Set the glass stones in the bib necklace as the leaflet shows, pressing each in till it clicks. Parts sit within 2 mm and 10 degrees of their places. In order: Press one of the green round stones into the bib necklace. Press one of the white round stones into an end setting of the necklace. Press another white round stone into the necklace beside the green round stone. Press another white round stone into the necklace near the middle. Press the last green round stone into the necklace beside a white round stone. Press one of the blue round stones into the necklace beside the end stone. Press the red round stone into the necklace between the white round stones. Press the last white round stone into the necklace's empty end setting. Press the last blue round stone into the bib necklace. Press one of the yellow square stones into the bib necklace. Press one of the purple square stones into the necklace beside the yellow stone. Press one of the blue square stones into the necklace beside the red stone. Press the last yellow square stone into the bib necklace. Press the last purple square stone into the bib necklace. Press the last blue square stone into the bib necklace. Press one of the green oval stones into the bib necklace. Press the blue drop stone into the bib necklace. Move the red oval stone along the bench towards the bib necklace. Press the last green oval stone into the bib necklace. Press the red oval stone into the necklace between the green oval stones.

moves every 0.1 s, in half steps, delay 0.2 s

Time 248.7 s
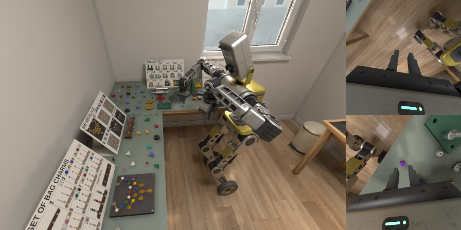C539 R519713555500600500415500553025e565640609 L544645415500600501573500568024e591612365

R500526500
R500512500
R500504500
hold
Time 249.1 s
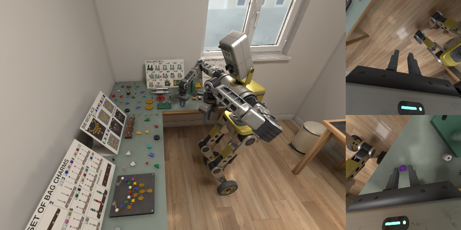C539 R519720555500600500415500553025e563642608 L544645415500600501573500568024e591612365

hold
R500500500500500500475
hold
hold
hold
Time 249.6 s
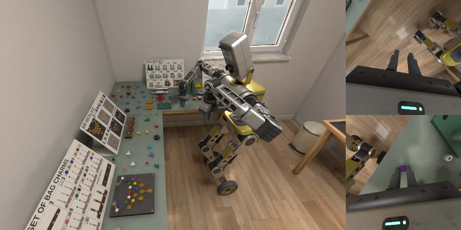C539 R519720555500600500415500553015e563643608 L544645415500600501573500568024e591612365

R500488500500502500500
R500466500500504500500
R497440500500510500500
R493416500500522500500
R473414497500530500500
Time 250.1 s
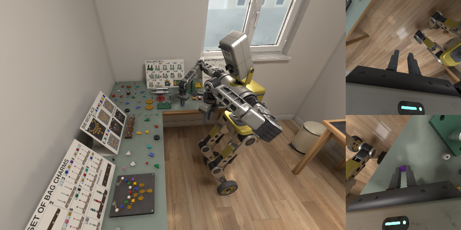C539 R519717555500600500416500554015e564642608 L544645415500600501573500568024e591612365

R444430491500532500500
R422456487500532497500e438518475
R412480487500530497500e430518467
R421494490500524500500
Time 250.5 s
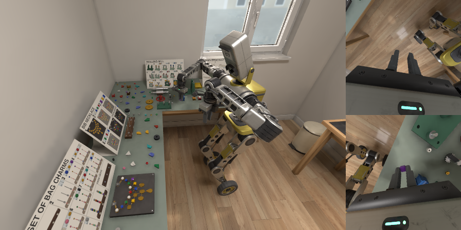C539 R513701554499600500428500569015e562641608 L544644415500600501573500568024e591612365

R443500492501518502500
R464502494501512502500
hold
hold
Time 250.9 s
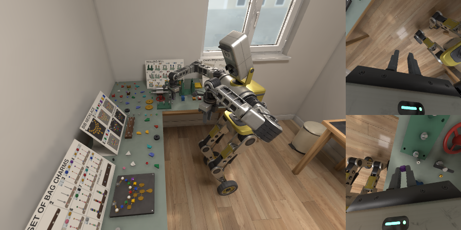C539 R497698552501600500442501581015e550644601 L544645415500600501573500568024e591612365

hold
hold
R500500500
B500500505
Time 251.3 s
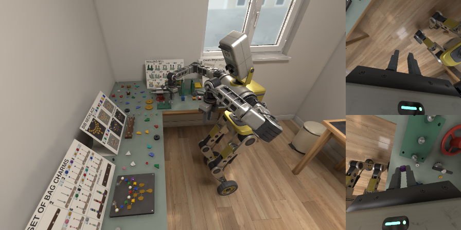C539 R495698552500600500443500582015e548645600 L544645415500600501573500568024e591612365

B500500519
B500500537
R499500498 L500500497 B500500552
R498500497 B500500557
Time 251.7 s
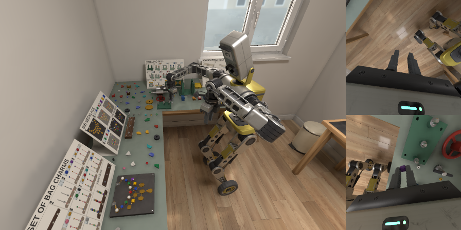C539 R493698548500600500440500580015e546645599 L546644413500600501571500571024e593612364

L502500499 B500500553
B500500540
R501500502498500501500 B500500521
B504500509
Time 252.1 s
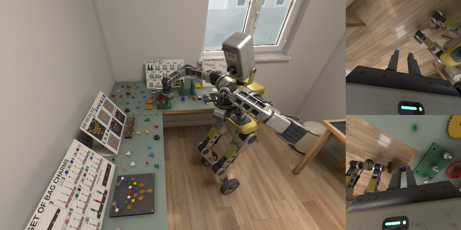C539 R485698527500600500428500570015e529645587 L559645403500600501559500581024e613612362

R501500504 L497500502 B511500511
B521500523
L498502497 B530501535
R499500496 B539502546
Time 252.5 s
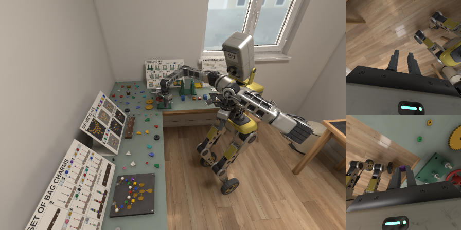C539 R481698521500600499426500567015e523645582 L560644400500600500555500583024e617612362

B547502555
R498500497 B555503563
B560504569
L502502499 B564505575
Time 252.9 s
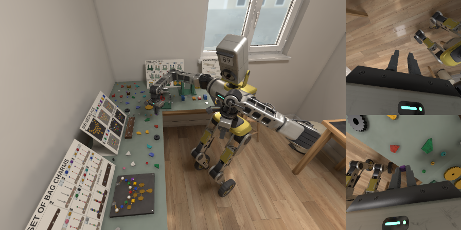C539 R462698493500600500417500555015e498645562 L558644384500600500543500590024e620612355

B567505578
R502500499 L502500499 B569505580
B569505580
B567505579
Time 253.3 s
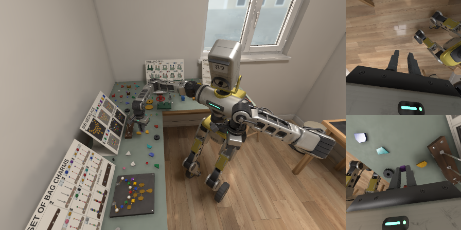C539 R441698444500600500407500536015e462645520 L559645360499600500522500598024e625612345

B564505576
B560504570
B555503564
B548502556
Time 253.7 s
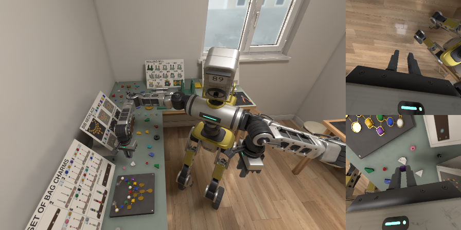C539 R432698390500600500401500513015e434645469 L566645335499600500499500600024e634612337

B540502547
R500498503 B531501537
L500498503 B522501526
B512500514
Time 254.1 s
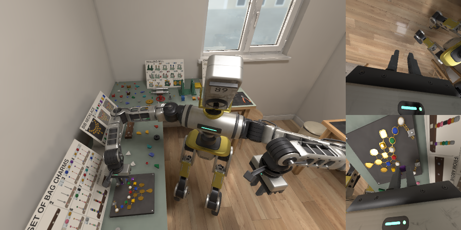C539 R433698353500600500400500498015e421645428 L573645319499600500483499599024e641612331

R498500504 L498498501
hold
R500500503 L498500501
hold
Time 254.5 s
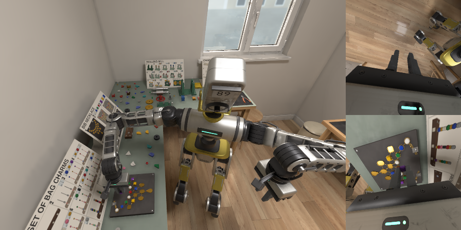C539 R433698345500600500400500494015e419645415 L575644316499600500480499598024e643612330

R502500499
hold
hold
R511500487
R522502472500498500500
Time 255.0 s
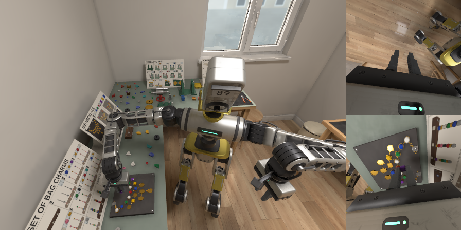C539 R433698345500600500400500494015e419645416 L575645316499600500480500598024e643612330

R533508457
R540520449500496500500
R531544458
R517562476
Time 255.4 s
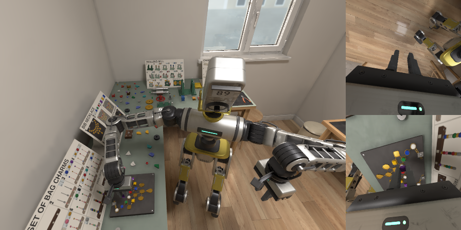C539 R439699339500600500400500493015e420646410 L575645316499600500480500598024e643612330

R506558491
R503538498
R500520500
hold
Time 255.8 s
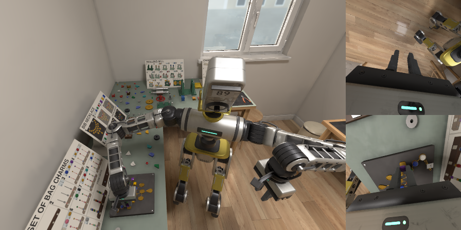C539 R442710334500600500400500492015e422651403 L575645316499600500480500598024e643612330

hold
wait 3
R501498502
hold
R501500502
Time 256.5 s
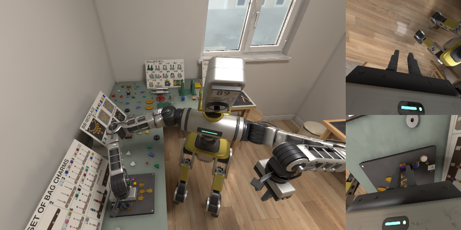C539 R442712334500600500400500492015e422652403 L575645316499600500480500598024e643612330

hold
hold
R500506500
R500512500
R500514500
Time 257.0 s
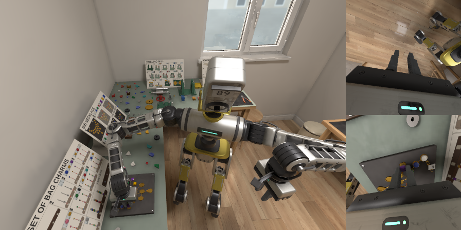C539 R442712334500600500400500492015e422652403 L575645316499600500480500598024e643612330

R500512500
R500512500
R500514500
R500520500
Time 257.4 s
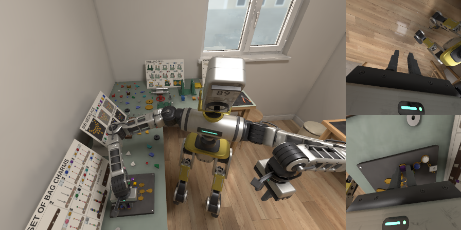C539 R442715334500600500400500492015e422653403 L575645316499600500480500598024e643612330

R500526500
R500528500
R500524500
R500516500
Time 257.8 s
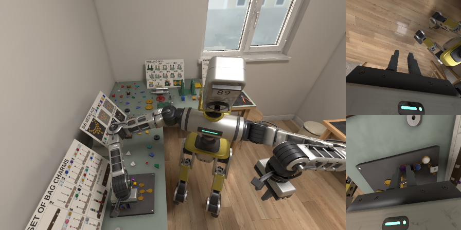C539 R442716334500600499400500492015e422653403 L576644317499600500480500598024e643612330

R500506500
R500504500
hold
hold
hold
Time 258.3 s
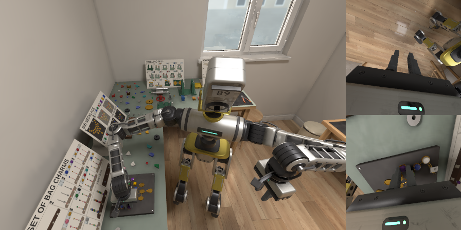C539 R442716334500600500400500492015e422653403 L575645316499600500480500598024e643612330

R500500500
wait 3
R500500500500500500510
hold
hold
R500480500500496500500
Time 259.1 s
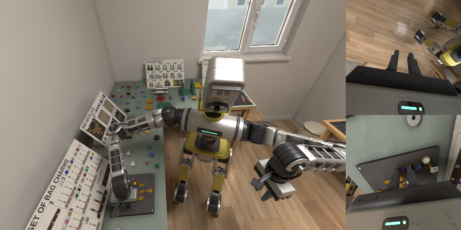C539 R442716334500600500400500492025e422653403 L575644316499600500480500598024e643612330

R500454503501488502500
R491424519500470500500
R480406541500452500500
R465418574500442500500
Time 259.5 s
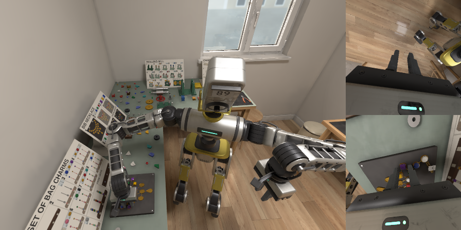C539 R442711334500600500401500488025e422652403 L575644316499600500480500598024e643612330

R453448600502438499500
R445468613502438499500
R445472616500440500500
R449474610501442502500
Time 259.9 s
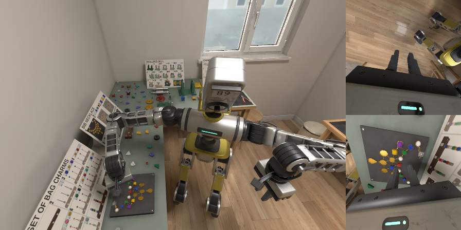C539 R435695348500600500413500451025e419644419 L575645316499600500480500598024e643612330

R453476603503444500500
R461482580502456499500
R471488560502468499500
R484494533500482500500
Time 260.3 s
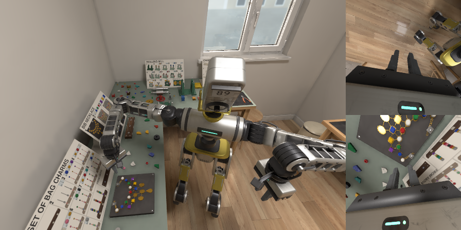C539 R424689372499600500441500419025e423634444 L575644316499600500480500598024e643612330

R494498512500492500500
hold
hold
hold
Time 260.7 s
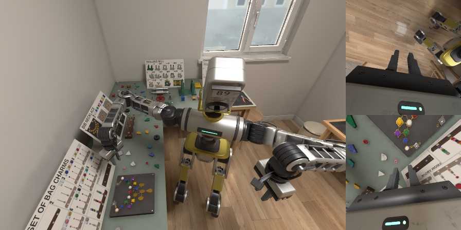C539 R420688380500600500454500411025e427631452 L575644316499600500480500598024e643612330

hold
hold
R499500498
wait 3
B500500502
B500500511
